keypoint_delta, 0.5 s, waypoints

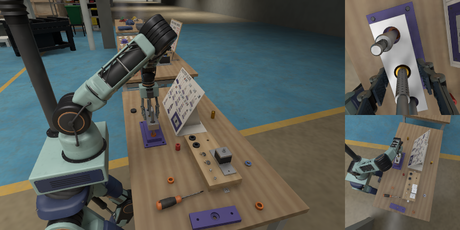R -119 575 918, 1 100 -1, 97 -1 25, 55. Base. Camera 699, 0 53 85, 100 0 0

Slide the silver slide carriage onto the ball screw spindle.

R500501500488500497512500503 B500500500
